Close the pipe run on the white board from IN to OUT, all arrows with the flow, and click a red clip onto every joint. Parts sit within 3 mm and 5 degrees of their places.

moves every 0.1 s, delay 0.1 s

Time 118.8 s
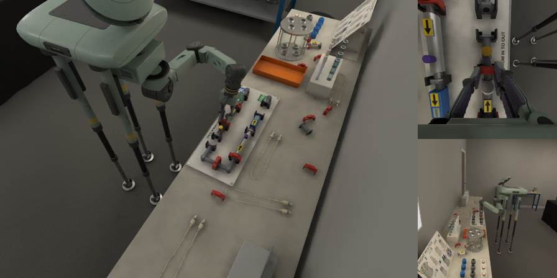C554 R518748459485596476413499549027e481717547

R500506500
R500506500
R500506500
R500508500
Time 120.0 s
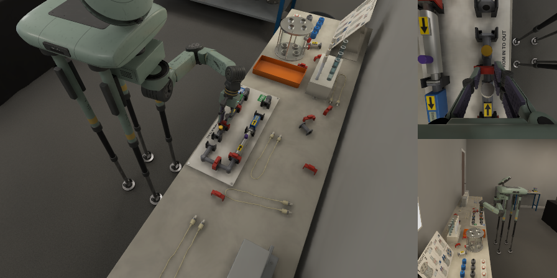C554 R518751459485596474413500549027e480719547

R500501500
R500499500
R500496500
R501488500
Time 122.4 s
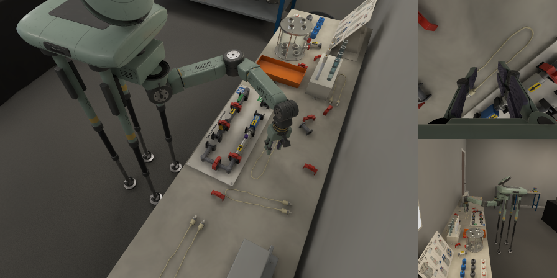C554 R571747414500600500403500475042e527692493

hold
B500501500
B501505500
B503510500
B506516500
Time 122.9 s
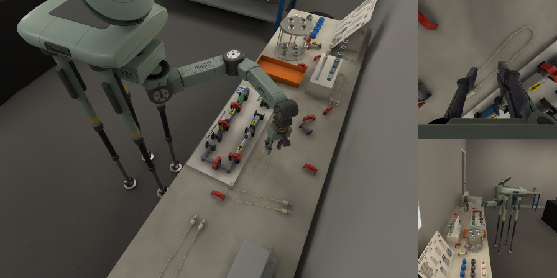C554 R571747415500600500403500475042e527692493

B508521500
B510525500
B511530500
B512533500
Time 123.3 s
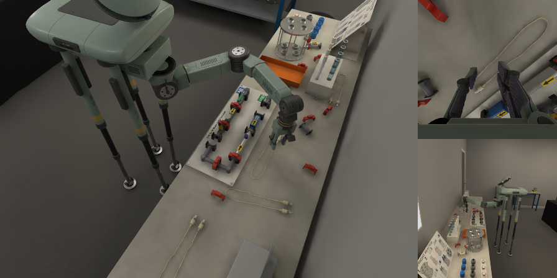C554 R578747422500600500403500476042e533692499

B513537500
B515540500
B516542500
B516544500
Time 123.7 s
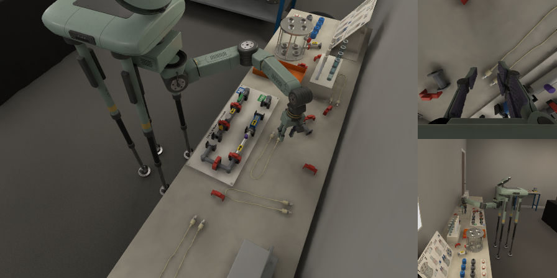C554 R590747433500600500403500475042e544692511

B517546500
B517545500
B517545500
B516545500
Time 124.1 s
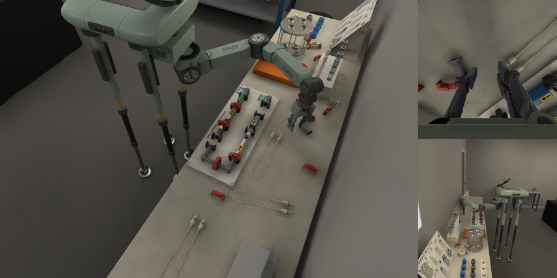C554 R603747447500600500403500475042e558692524

B516544500
B515542500
B514538500
B513535500
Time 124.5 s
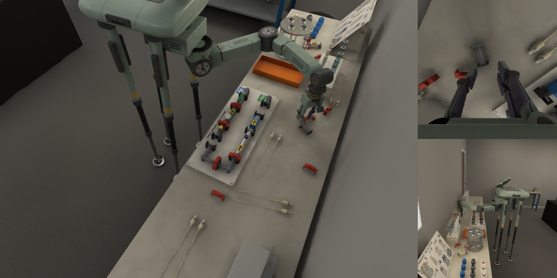C554 R617747461500600500403500475042e571692538

B512532500
B510528500
B508523500
B507518500
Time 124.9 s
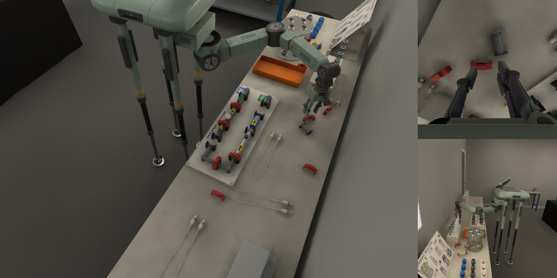C554 R626747471500600500403500475042e581693548

B505512500
B503507500
hold
hold
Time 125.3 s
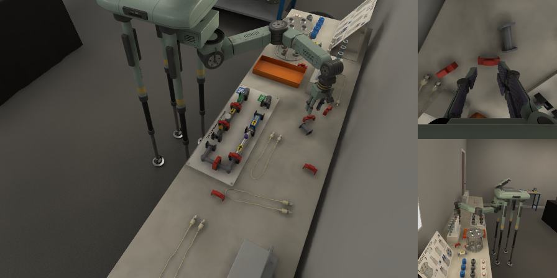C554 R630747474500600500403500476042e585693553

hold
R499510498
R499520497500501500500
R499525496
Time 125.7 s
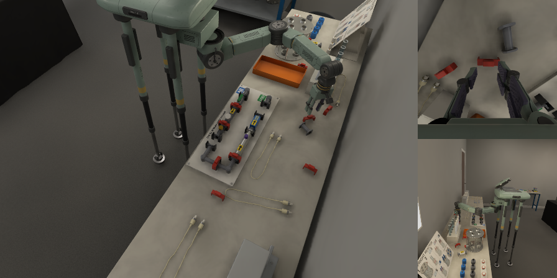C554 R629749473500600500403500476042e585693553

R500521497500501500460
R500514498500501500460
R500508499500501500460
R500503500500500500462
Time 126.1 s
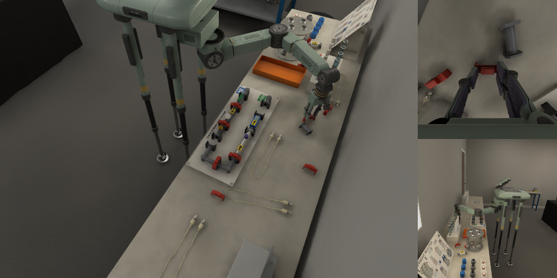C554 R629757472500600500403500477034e586697552

hold
hold
hold
hold
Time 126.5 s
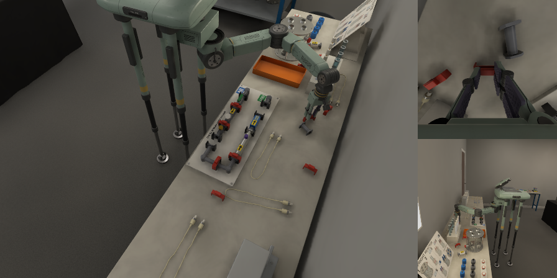C554 R629757472500600500403500477027e586697552

R500487500
R499472499500501500500
R491458497500504500500
R481454494500507500500
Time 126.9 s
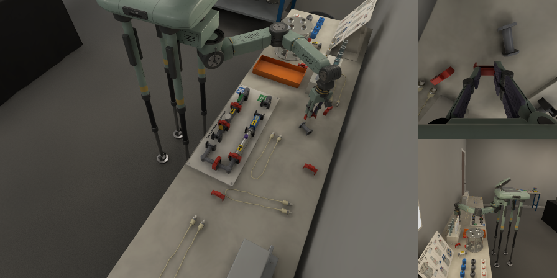C554 R629750472500600500402500478027e586695552

R466461490500511500500
R454472486501513500500
R445483484501514500500
R443490483500514501500
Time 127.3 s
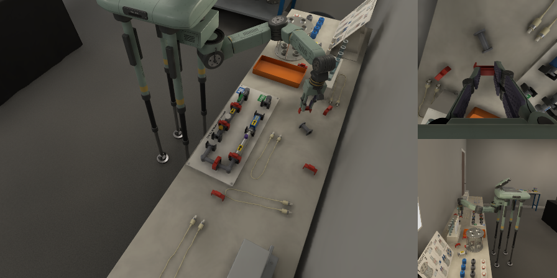C554 R614736468501600500400501493027e584687553

R443496483500514501500
R443499482500514501500
R442500482500514501500
R441500482500514501500
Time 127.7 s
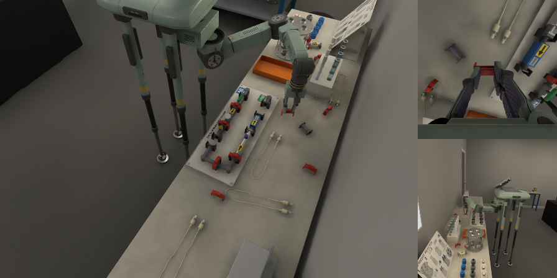C554 R590734461501600500401501513027e584684551

R443501482500514501500
R442502482500514501500e506501475
R442505482500514501500
R444509483500514501500
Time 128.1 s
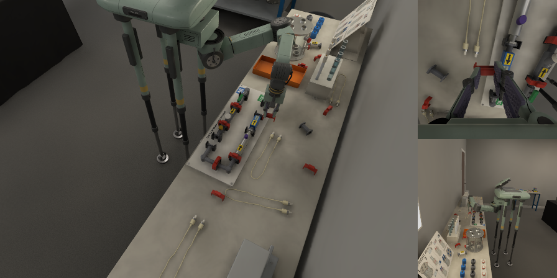C554 R567734454501600500405501533027e586682543

R457516487500511501500
R468521490500509501500
R484519495
R493514498
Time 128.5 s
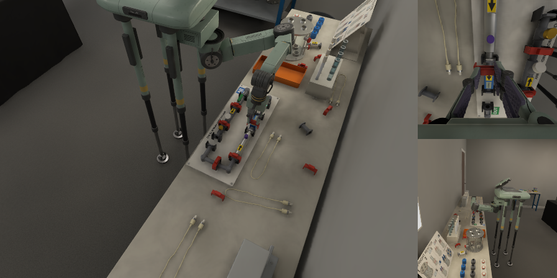C554 R550741449500600501411500546027e587684531

R500507500499500500500
R501504500
R501502500
R500501500
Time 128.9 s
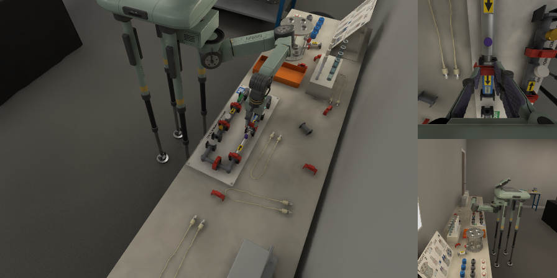C554 R550744448500600500412500547027e588685530

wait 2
R499500500
R499502500500501501500
R499504500
R500505500
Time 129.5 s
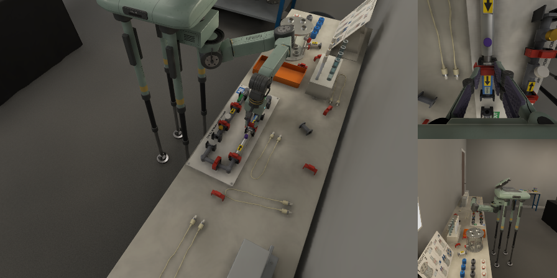C554 R549744448500600500412500547027e588686530

R499505500
R499506500
R500506500
R500506500
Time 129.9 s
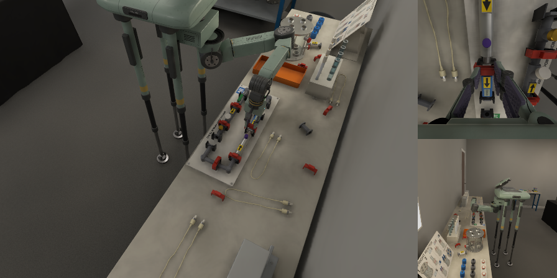C554 R549747448500600500412500547027e588687530

R500506501
R500506500
R500506500
R500506500
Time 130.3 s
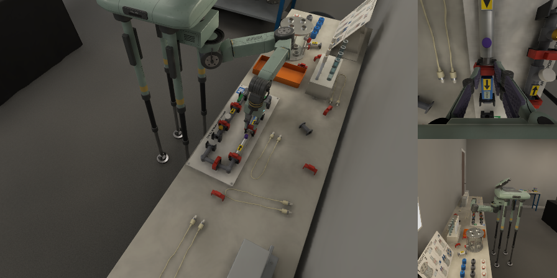C554 R549749449500600500412500547027e588688530

R500506500
R500506500
R500507500
R500509500
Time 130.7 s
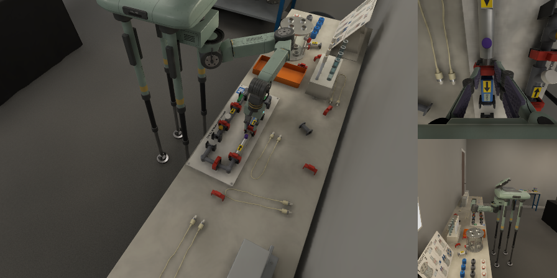C554 R549751449500600500412500547027e589689530

R500511500
hold
hold
R500506500501500500515
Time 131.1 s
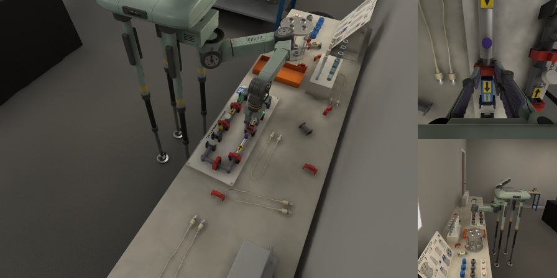C554 R549751449500600500412500547027e589689530

R500501500
R499499500
R499496500
R500488500
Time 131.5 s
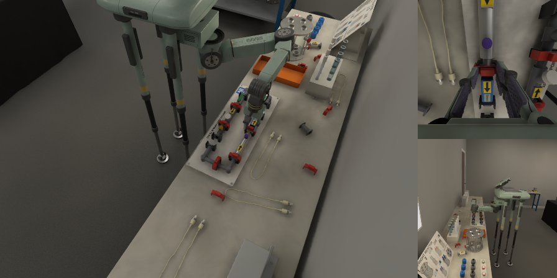C554 R549751449500600501412500547041e589689530

R504480500499501500537
R518479502500503500500
R533482504500506500500
R546488504500509500500
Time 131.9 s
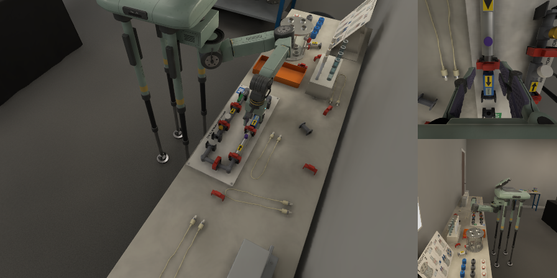C554 R552745449500600500413500549053e588686532

R553493505500511500500
R556497506500512500500
R557499506500512500500
R556500506500512499500
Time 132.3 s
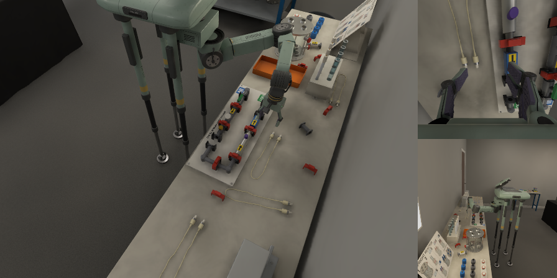C554 R572741451499600500421499561079e588688540

R557501505500513499500
R557501505500513499500
R556501505500512499500
R557502506500512499500
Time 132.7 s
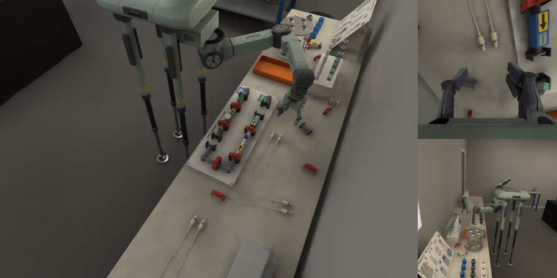C554 R595741453499600500433499574079e588691542

R554505505500512499500
R545509504500510499500
R533511503500507499500
R517511501
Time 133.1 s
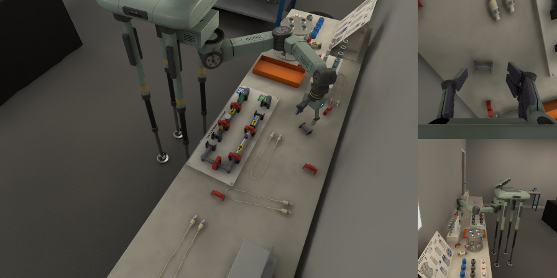C554 R617743456499600500446499584079e588694540

R506509499
R500506499
R499503499
hold
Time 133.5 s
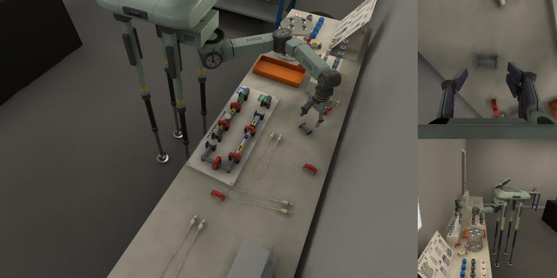C554 R621747456499600500448499585079e589695539

hold
hold
R500511500500501500500
R500521500
R500526500500502500500
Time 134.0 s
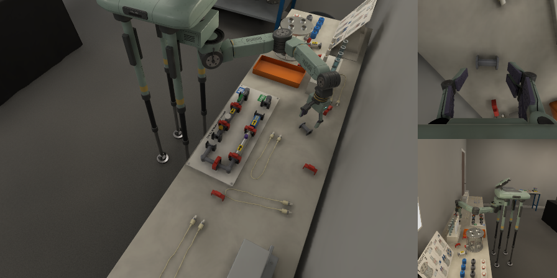C554 R621748456500600500448500586079e589696539

R500522499500502499460e501513500
R499514499500501499460e500510502
R499508500500500500460
R500502500500500500460
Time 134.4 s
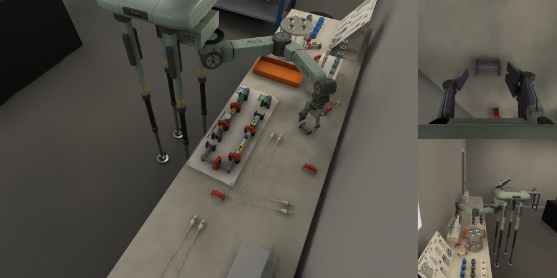C554 R621757455500600500450500587074e589701540

R501501500500500500460
R500500500500500500460
R500500500500500500490
R500500500500500500490
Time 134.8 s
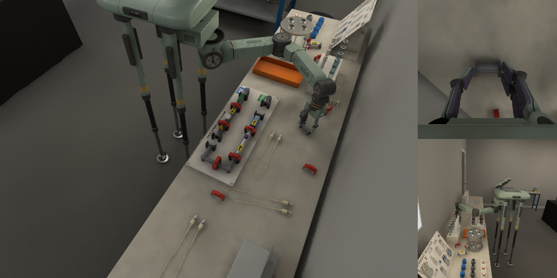C554 R621758456500600500450500587059e589701540

R500500500500500500490
hold
hold
R500487500
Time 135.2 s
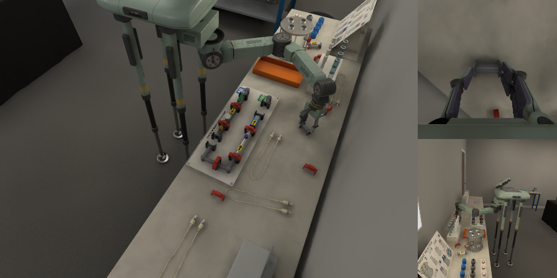C554 R621758456500600500450500587059e589701540

R499472500500501500500
R491458498500504500500
R480454496500507500500
R465461493501511501500
